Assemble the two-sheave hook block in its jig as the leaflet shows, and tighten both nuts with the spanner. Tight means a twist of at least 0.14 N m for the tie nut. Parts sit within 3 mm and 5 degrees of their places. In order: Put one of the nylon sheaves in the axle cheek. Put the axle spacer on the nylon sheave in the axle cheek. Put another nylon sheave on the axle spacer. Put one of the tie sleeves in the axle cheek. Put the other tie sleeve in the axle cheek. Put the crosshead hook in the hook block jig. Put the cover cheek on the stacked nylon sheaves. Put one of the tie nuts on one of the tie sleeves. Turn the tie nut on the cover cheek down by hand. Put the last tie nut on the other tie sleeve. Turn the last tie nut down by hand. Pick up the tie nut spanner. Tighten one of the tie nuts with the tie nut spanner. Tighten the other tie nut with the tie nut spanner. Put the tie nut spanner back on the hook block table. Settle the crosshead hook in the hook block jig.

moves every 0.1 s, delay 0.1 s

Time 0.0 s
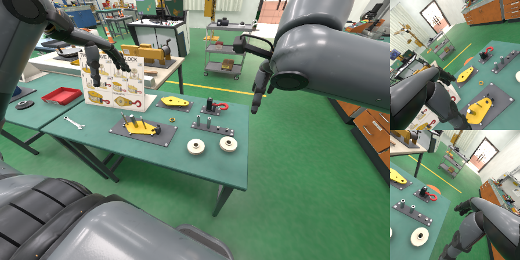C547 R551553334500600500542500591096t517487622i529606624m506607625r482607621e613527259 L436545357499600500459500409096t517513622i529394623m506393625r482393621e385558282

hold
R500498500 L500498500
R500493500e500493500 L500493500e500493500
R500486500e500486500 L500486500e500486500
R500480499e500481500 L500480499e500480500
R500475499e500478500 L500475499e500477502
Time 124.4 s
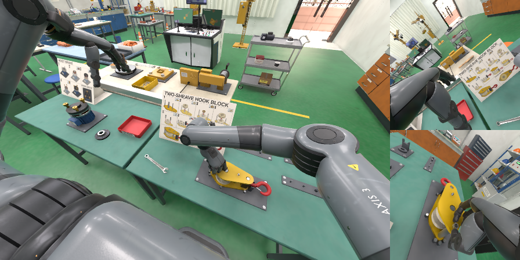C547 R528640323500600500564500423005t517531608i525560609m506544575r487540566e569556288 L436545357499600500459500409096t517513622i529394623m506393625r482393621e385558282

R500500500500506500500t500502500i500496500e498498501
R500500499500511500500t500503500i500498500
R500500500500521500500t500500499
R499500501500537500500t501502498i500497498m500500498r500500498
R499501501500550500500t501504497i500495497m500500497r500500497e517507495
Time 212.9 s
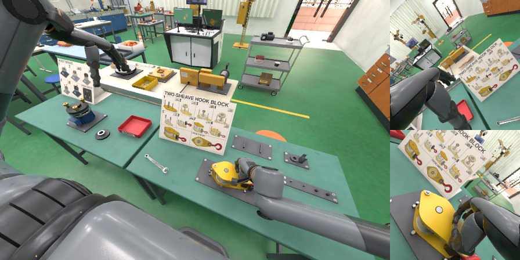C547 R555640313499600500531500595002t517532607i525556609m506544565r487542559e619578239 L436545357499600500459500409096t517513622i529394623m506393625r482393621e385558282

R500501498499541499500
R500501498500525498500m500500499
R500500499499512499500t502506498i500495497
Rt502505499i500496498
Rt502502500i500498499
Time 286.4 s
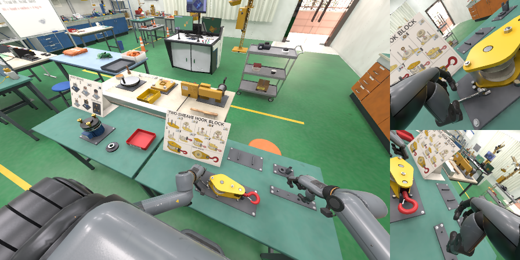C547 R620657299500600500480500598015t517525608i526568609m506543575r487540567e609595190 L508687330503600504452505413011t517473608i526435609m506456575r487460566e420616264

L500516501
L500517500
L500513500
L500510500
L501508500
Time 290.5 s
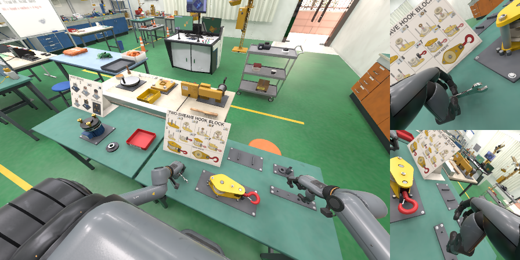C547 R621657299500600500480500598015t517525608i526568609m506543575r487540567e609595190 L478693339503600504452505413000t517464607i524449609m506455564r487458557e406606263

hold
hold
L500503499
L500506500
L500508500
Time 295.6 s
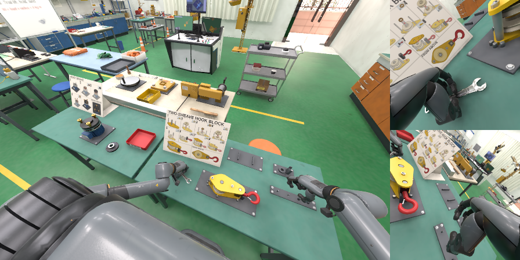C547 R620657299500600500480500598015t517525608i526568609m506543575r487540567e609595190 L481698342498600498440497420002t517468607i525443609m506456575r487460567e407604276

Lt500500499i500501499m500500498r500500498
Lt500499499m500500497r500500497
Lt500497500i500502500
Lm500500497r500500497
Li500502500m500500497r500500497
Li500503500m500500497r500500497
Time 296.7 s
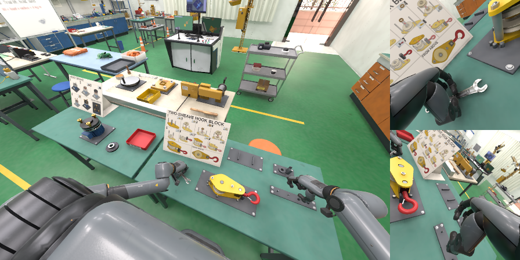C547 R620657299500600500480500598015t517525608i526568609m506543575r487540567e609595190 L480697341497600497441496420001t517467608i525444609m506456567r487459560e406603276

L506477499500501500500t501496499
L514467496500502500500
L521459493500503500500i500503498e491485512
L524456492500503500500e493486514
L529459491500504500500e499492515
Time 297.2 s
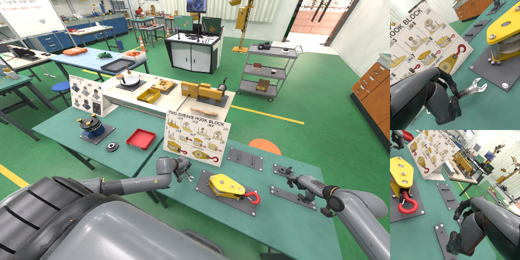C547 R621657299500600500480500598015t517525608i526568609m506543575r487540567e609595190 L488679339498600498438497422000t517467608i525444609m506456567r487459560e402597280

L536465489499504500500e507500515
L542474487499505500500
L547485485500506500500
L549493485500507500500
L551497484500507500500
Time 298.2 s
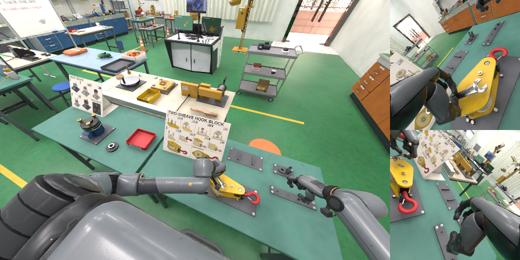C547 R620657299500600500480500598015t517525608i526568609m506543575r487540567e609595190 L533669324497600498424496435000t517467608i525444608m506456567r487459560e428611292

hold
L501499499
hold
hold
L500506501500499499500
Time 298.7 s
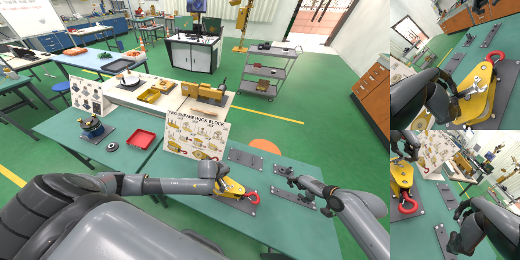C547 R621657299500600500480500598015t517525608i526568609m506543575r487540567e609595190 L535669324497600498423496436000t517467608i525444608m506456567r487459560e430611292

L500512502500498499500
L500512502500498500500
L500509501500498500500
L500507500
L500506499
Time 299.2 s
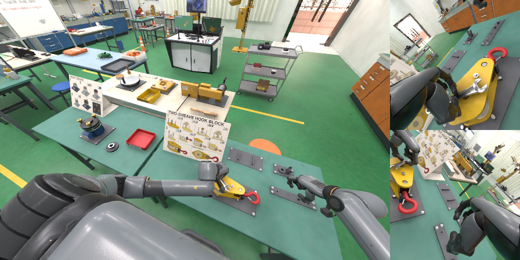C547 R620657299500600500480500598015t517525608i526568609m506543575r487540567e609595190 L535674324498600497425497433000t517467608i525444608m506456567r487459560e431613290

hold
L500501500
hold
hold
Lt500498499i500501500
Lt501500500i500501500
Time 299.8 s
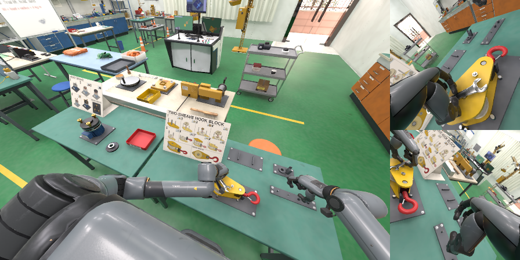C547 R620657299500600500480500598015t517525608i526568609m506543575r487540567e609595190 L535675324498600498425497434000t517467608i525444608m506456567r487459560e432613289

Lt500501500i500499500
Lt500502500i500498500
Lt500503500i500497500
Lt500505500i501494500m500500502r500500501
Li501493500m500500504r500501504
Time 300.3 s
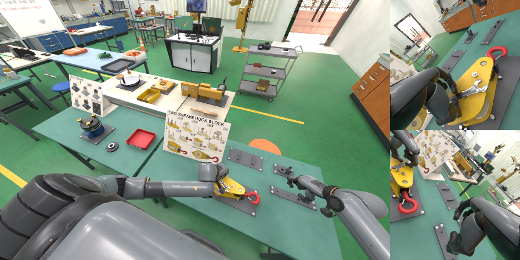C547 R620657299500600500480500598015t517525608i526568609m506543575r487540567e609595190 L535675324498600498425497434004t517469608i525442609m506456567r487459560e432613289

Lt500503499m500500506r500501505
Lm500500505r500501505
Lr500500503
L500501500m500500502
L500502500
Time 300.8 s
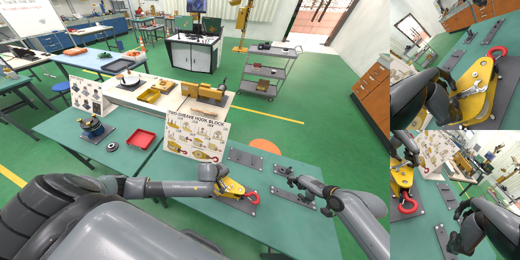C547 R620657299500600500480500598015t517525608i526568609m506543575r487540567e609595190 L535675324498600498425497434011t517473607i526435609m506456574r487460566e432613289

L500502500
hold
hold
hold
hold
L498494502500501500500
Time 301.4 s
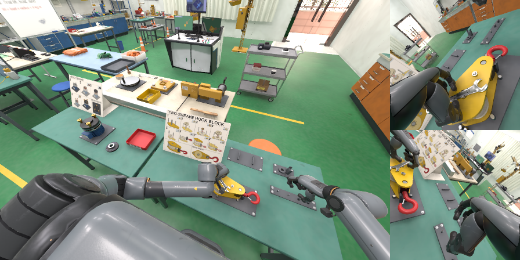C547 R620657299500600500480500598015t517525608i526568609m506543575r487540567e609595190 L535676324498600498425497434011t517473607i526435609m506457575r487460566e432613289

L495489506501503499500
L489489515502507498500
L483493524502511497500
L480495529502514496500
L480495529502514496500
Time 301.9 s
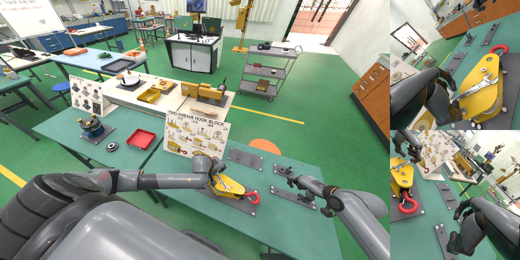C547 R621657299500600500480500598015t517525608i526568609m506543575r487540567e609595190 L529671334502600501416502446011t517473607i526435609m506457575r487460566e424606296

L484496523502510497500
L489497515502507498500
L495498507
L498499502500501500500
hold
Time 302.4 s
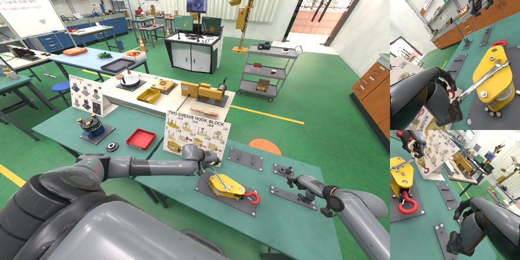C547 R620657299500600500480500598015t517525608i526568609m506543575r487540567e609595190 L524670341505600503410506456011t517473607i526435609m506457575r487460566e419599301

hold
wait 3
L500501499
hold
hold
hold
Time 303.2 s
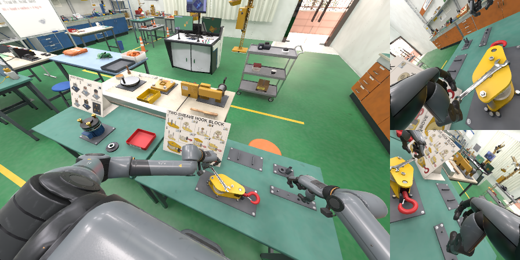C547 R621657299500600500480500598015t517525608i526568609m506543575r487540567e609595190 L524670341505600503410506456011t517473607i526435609m506457575r487460566e419599301

Lt500500501i500498502m500500501
Lt499506508i501490511m500499512
Lt499520515i502475516m500485534
Lt500533514i503467512m500463546
Lt501530508i503472504m500442537
Lt501521500m500455517
Lt500510498i501493498m500472502
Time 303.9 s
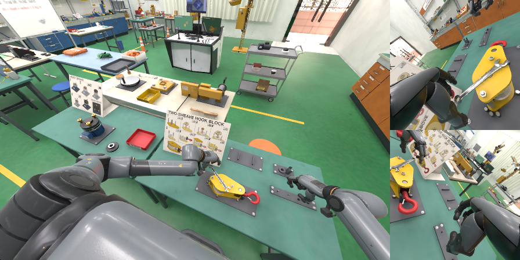C547 R620657299500600500480500598015t517525608i526568609m506543575r487540567e609595190 L524670341505600503410506456084t517506624i529398625m506413625r487460566e419599301

Lm500487499
hold
Li500499500
Lt500496501i500503501m500501500
L500502500t500487502i499512502m500507500
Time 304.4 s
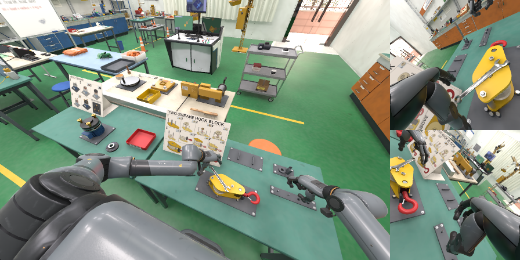C547 R620657299500600500480500598015t517525608i526568609m506543575r487540567e609595190 L524670341505600503410506456096t517512622i529393623m506393625r487460566e419599301

L501505501500501500500t500482502i498516502m500512500
L501507501i499513500m500512500
L501507501500501500500t500489500i499510500m500512500
L500506501t500489500i499509500m500512500
Lt500487500i499511500m500512500
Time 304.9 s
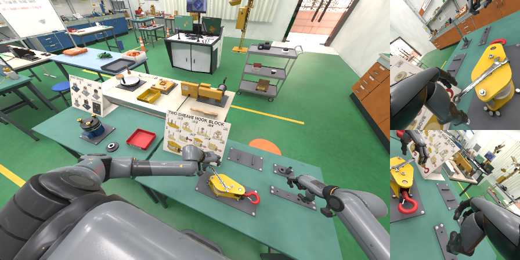C547 R620657299500600500480500598015t517525608i526568609m506543575r487540567e609595190 L525673341505600502410505457066t517493624i527413625m506409625r487460566e421600301

L500500500t500487500i499510500m500512500
Lt500490500i499511500m500512500
Lt500498500i499506500m500511500
Lt500498500i500505500m500505500
Lt500500499m500501499
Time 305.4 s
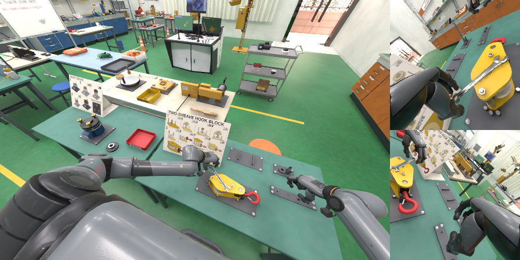C547 R620657299500600500480500598015t517525608i526568609m506543575r487540567e609595190 L525673341505600503410505457036t517479624i526427625m506427625r487460566e421600301

Lt500494499i500505499m500501499r500500499
Lt500500499i500501500m500501500r500500501
Lt500497499i500502499m500502500r500500499
Lt500501500i500498500r500500501
Li500499500m500501500
Lt500501501
hold
Li500501500
Lt500495500i500505500m500504500
L500500500499500500500
Lt500495500i500505500m500504500
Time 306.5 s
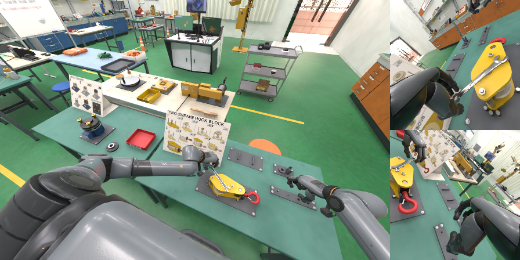C547 R621657299500600500480500598015t517525608i526568609m506543575r487540567e609595190 L525673341505600502410505457025t517474624i525433625m506432624r487460567e421600301

Lt500496500i500505500m500504500
Lt500496500i500505500m500504500
Lt500496500i500505500m500504500
Lt500496500i499505500m500504500
Lt500501500i500501500m500504500
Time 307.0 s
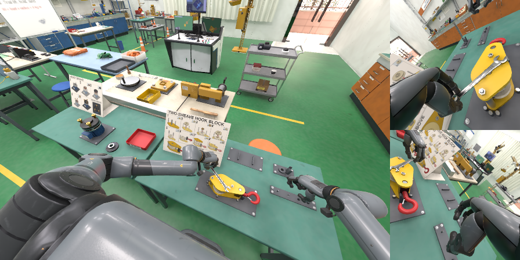C547 R620657299500600500480500598015t517525608i526568609m506543575r487540567e609595190 L525673341505600502410505457015t517470624i525438625m506437624r487460567e421599302

Lm500505500
Lt501488497i499507498m500504499r500500499
Lt503472490i499515495m500509495r500500497
Lt505459481i498521491m500515491
Lt505460480i498522491m500517491r500500497
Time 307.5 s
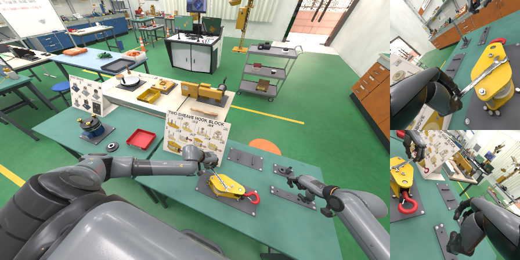C547 R620657299500600500480500598015t517525608i526568609m506543575r487540567e609595190 L525674341505600502410505457011t517467623i525440625m506440624r487460564e421599302

Li498522490m500518490r500500497
Lr500500497
Lt508463481r500500497
Lt508467484i498520492m500516492r500500497
Lt507473489i499516494m500513494
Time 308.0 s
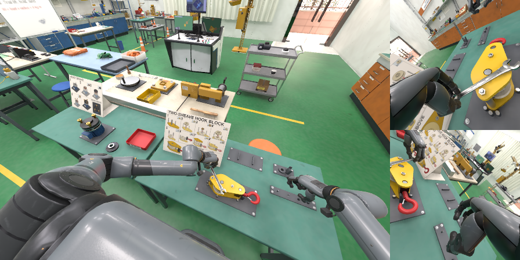C547 R620657299500600500480500598015t517525608i526568609m506543575r487540567e609595190 L525674341505600502410505457010t515466623i525440625m506440624r487460560e421599302

Lr500499497
hold
hold
Lt504482493i499511496m500508496
Lt501496499i500503499m500502499r500500501
Lt500501500i500499500m500499500
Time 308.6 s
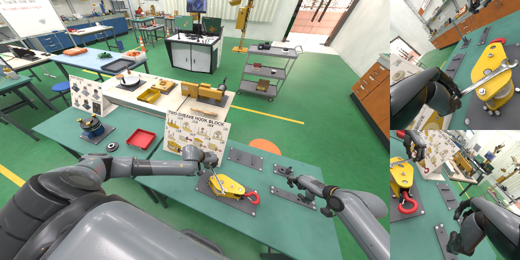C547 R620657299500600500480500598015t517525608i526568609m506543575r487540567e609595190 L525674341505600502410505457011t516467623i525440625m506440624r487459557e421599302

Lt500501500i500498500m500499500
Lt500501500i500498500m500498500
Lt500501500i500498500m500498500
Lt501506500i501493500m500493500r500501502
Lt501512500i501488500m500488500r500501505
Lt501510500i501491500m500491500r500501506
